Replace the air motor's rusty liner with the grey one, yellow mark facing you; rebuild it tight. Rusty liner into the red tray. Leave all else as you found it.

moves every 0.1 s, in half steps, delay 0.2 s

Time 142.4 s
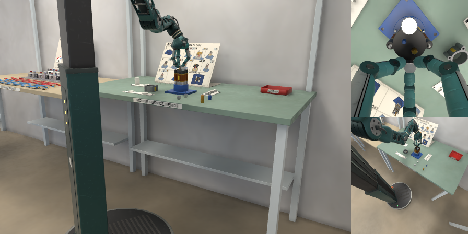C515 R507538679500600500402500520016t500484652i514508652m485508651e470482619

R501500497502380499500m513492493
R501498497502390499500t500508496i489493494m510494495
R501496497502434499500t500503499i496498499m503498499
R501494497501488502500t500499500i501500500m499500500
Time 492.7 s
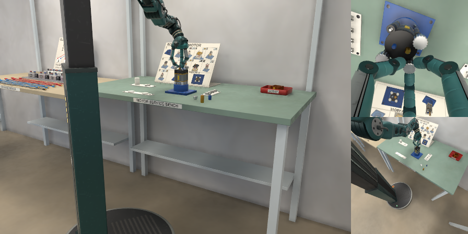C515 R507539679501600500429501571016t500484651i514508651m485508651e475467630

R503498501500482500500t500501500i499500500m501500500
R501498502503450501500t500499500i501500500m499500500
R501496502503420501500t500498500i501501500m499501500
R499496498501398502500
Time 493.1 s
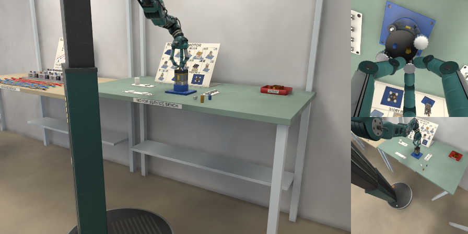C515 R507539678501600499426501567017t500484651i515508651m485509651e474468629

R499498498500386500500
R499500498502382499500
R500502500502380499500
R502502499500380500500
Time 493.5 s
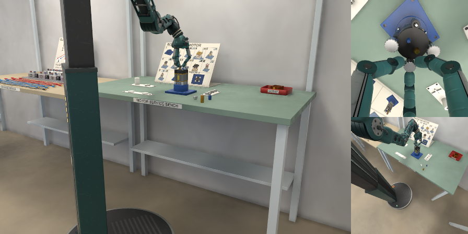C515 R507538679500600500402500518021t500482652i516509651m484509652e470484617

R501502497500380500500t500499501i502501501m499501501
R502502499502412499500t500501501m500500501
R502504499t500504499i495497498m505497498
Rt500509496i488493494m513493494
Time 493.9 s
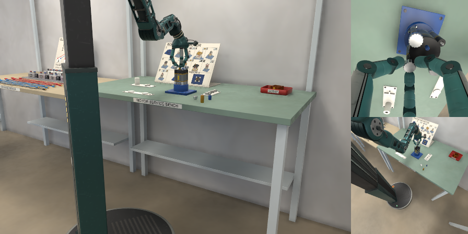C515 R507538679500600499428499431021t500481652i516509651m483510652e471493606

R500502500500506500500t500512494i484491492m516490491
R500500500500536500500t500507497i491495496m510494495
R499500498499578503500
R500500500501608502500
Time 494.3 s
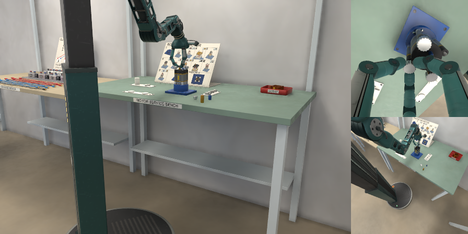C515 R507539679500600500440500420016t500484651i514508651m485509651e472494605

R500500500500620500500t500508496i491494495m511493494
R498500501499622498500t500509496i489494494m513492493
R499500503497620499500t500510495i487493493m515491492
R501500502497610499500
